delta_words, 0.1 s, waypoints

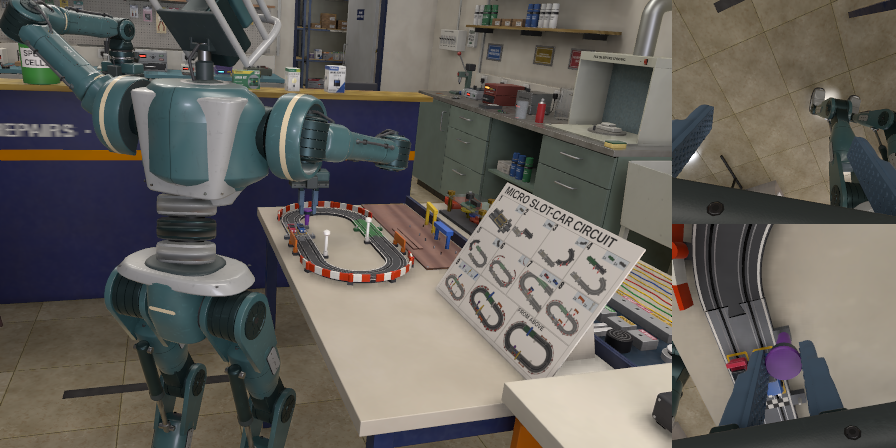R -52 528 1649, 0 100 0, 96 0 26, 26. L -593 262 1696, 0 100 0, 94 0 -33, 110. Base. Camera 581, 2 33 95, 100 -6 0

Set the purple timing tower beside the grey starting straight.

R down 4 tipaway 0 close 10 L right 1 B501500500
